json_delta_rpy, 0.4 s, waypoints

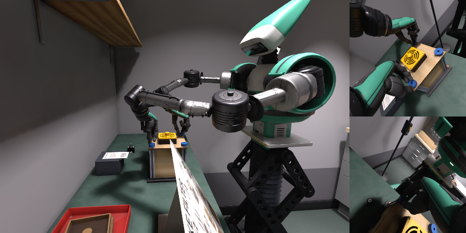R 376 -110 186, -1 -2 -100, -98 -21 2, 7, tips 15 35 124, 24 58 125, 7 58 125, -10 40 66, -21 39 60. L 517 30 193, 0 1 -100, 32 95 1, 11, tips 13 -33 125, 24 -58 126, 6 -61 127, -10 -40 66, -22 -39 59. Base. Camera 479 788 450, -8 -98 -21, -100 8 0

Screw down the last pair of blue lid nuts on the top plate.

{"right": {"position": {"x": 0.5, "y": 1.0, "z": -12.6}, "rotation": {"roll": 0.0, "pitch": -0.8, "yaw": -48.9}, "grip": 0.09, "thumb": {"thumb_x": -0.2, "thumb_y": -0.1, "thumb_z": 0.0}, "index": {"index_x": -0.1, "index_y": 1.8, "index_z": 0.8}, "middle": {"middle_x": -1.0, "middle_y": -0.4, "middle_z": 0.8}, "ring": {"ring_x": 0.1, "ring_y": -0.2, "ring_z": -0.4}, "little": {"little_x": 0.2, "little_y": 0.0, "little_z": 0.0}}, "left": {"position": {"x": 1.2, "y": 0.8, "z": 0.1}, "rotation": {"roll": 0.0, "pitch": 0.1, "yaw": 48.8}, "grip": 0.09, "thumb": {"thumb_x": 1.6, "thumb_y": -1.9, "thumb_z": -1.0}, "index": {"index_x": -0.2, "index_y": 0.3, "index_z": -0.3}, "middle": {"middle_x": 0.0, "middle_y": 2.3, "middle_z": -2.2}, "ring": {"ring_x": -0.1, "ring_y": -0.1, "ring_z": 0.4}, "little": {"little_x": 0.1, "little_y": 0.0, "little_z": 0.0}}, "base": {"forward": -0.2, "left": 0.1, "turn_left": 0.0}}
